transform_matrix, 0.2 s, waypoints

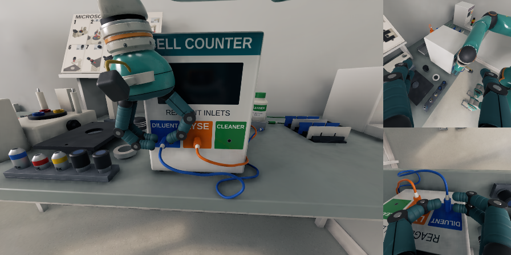R 414 67 87, 13 -16 -98, -2 99 -17, 18, tips 0 -18 129, 12 17 130, -12 17 130. L 382 260 415, 46 -67 -58, -82 -57 0, 126, tips 0 75 145, 12 -74 147, -12 -74 147. Base. Camera 192 4 199, 94 5 -33, 5 -100 0
right matrix: -0.991 -0.025 0.128 0.414 -0.046 0.986 -0.162 0.067 -0.123 -0.166 -0.978 0.087; gripper: 0.018; thumb: 0.000 -0.018 0.129; index: 0.012 0.017 0.130; middle: -0.012 0.017 0.130
left matrix: 0.329 -0.824 0.462 0.382 -0.480 -0.567 -0.670 0.260 0.813 -0.001 -0.582 0.415; gripper: 0.126; thumb: 0.000 0.075 0.145; index: 0.012 -0.074 0.147; middle: -0.012 -0.074 0.147
base: 0.000 0.000 0.000

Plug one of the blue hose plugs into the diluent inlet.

right matrix: -0.987 -0.057 0.149 0.407 -0.076 0.990 -0.122 0.061 -0.140 -0.131 -0.981 0.111; gripper: 0.026; thumb: 0.000 -0.021 0.129; index: 0.012 0.021 0.130; middle: -0.012 0.022 0.130
left matrix: 0.329 -0.824 0.462 0.381 -0.480 -0.567 -0.669 0.260 0.813 -0.001 -0.582 0.415
